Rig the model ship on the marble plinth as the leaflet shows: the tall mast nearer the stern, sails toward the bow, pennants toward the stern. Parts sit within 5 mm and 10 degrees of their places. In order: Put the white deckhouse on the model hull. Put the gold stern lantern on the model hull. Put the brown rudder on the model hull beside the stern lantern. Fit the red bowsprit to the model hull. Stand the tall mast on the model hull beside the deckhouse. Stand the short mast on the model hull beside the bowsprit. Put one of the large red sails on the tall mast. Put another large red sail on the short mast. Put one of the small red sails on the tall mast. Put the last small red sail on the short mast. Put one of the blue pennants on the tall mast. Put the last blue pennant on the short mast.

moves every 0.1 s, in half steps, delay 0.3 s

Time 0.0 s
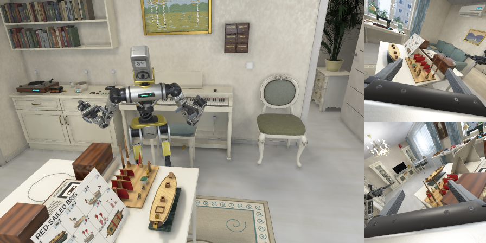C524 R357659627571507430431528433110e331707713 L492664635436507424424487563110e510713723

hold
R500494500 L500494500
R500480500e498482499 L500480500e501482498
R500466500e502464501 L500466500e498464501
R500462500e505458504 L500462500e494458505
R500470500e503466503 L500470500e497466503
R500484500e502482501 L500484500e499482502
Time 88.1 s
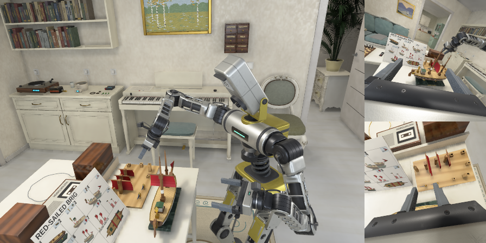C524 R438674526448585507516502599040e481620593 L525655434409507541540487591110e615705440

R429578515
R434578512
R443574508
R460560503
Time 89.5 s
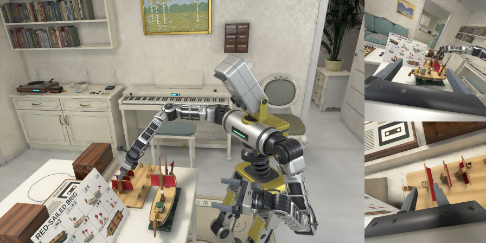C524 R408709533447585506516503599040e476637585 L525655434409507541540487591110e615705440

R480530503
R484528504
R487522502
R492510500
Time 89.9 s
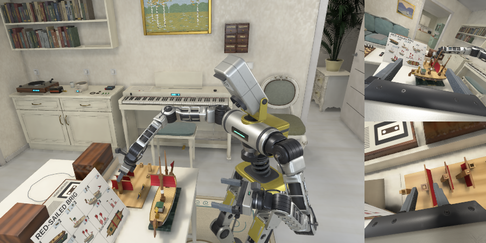C524 R404714533448585508516501599040e475641581 L525655433409507541539487591110e615705440

Re498494493
R500500500
hold
hold
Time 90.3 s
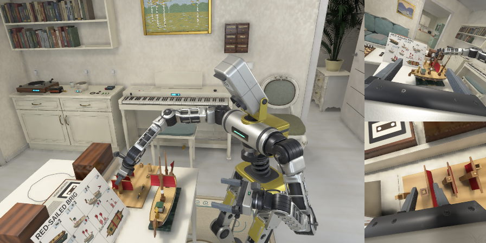C524 R402718534448585508516501599040e475643579 L525655433409507541539487591110e615705440

R500500500502500501460
hold
R500500500
hold
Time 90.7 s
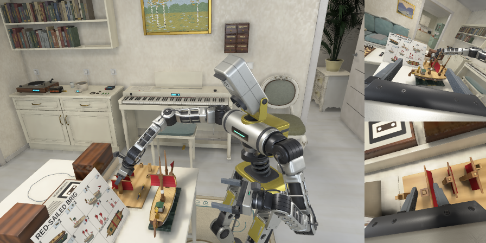C524 R402718534448585508516501599040e475642579 L525655434409507541540487591110e615705440

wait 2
R500484500
R502464501
R506448502
R512440501
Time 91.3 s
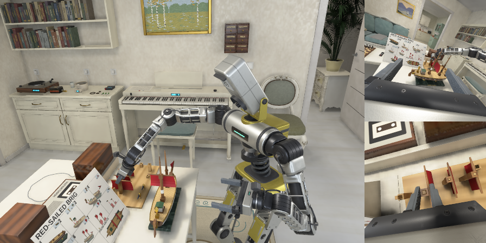C524 R402717534447585508516500599023e475641579 L525656433409507541540487591110e615705440

R530430503
R549420504502502499500
R560418503
R567422499502500499500
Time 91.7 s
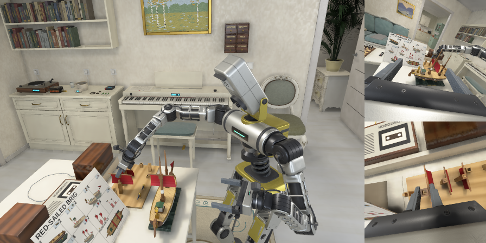C524 R405703534447584508515500599023e476635584 L525656433409507541540487591110e615705440

R571426494e515460527
R574428488503500497500
R577432485
R578434483502500499500
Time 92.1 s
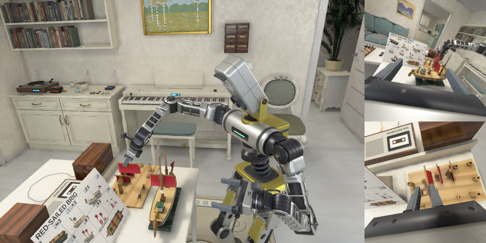C524 R417688534447584509516499599023e478629591 L525655434409507541540487591110e615705440

R580434484
R580436482502500499500
R581440480
R584444477
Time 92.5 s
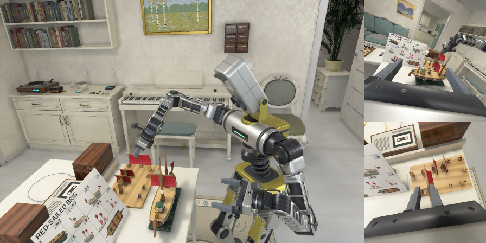C524 R434673531448585510515497599023e481621595 L525655434409507541540487591110e615705440

R584454475e505460476
R581466474502502499500
R563484477
R543500481
